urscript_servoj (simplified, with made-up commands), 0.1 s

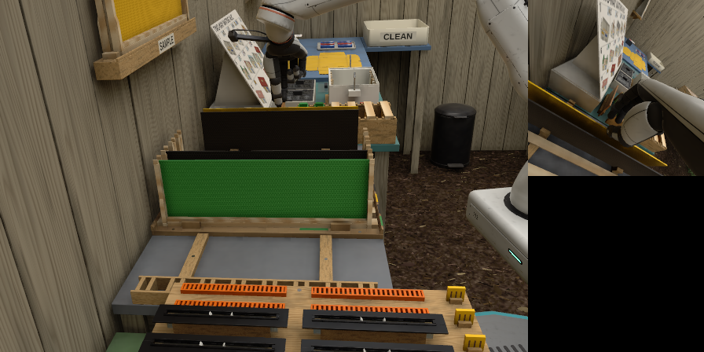R joints 30 29 78 -66 77 65, 577 -465 166, -2 -8 -100, -19 -98 9, 13, tips 21 49 176, 34 84 178, 9 84 178, -14 57 94, -31 55 84. Torso joints 402. Base. Camera 703 847 537, -5 -91 -42, -100 8 -5
servoj([0.5314, 0.4997, 1.3536, -1.1456, 1.3412, 1.1399])
rq_move(231)
set_thumb([0.021, 0.049, 0.176])
set_index([0.034, 0.084, 0.178])
set_middle([0.009, 0.084, 0.178])
set_ring([-0.014, 0.057, 0.094])
set_little([-0.031, 0.055, 0.084])
set_torso([0.402])
set_base([0.000, 0.000, 0.0000])

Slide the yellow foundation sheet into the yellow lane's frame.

servoj([0.5204, 0.4921, 1.4016, -1.1586, 1.3087, 1.1995])
set_little([-0.030, 0.056, 0.084])
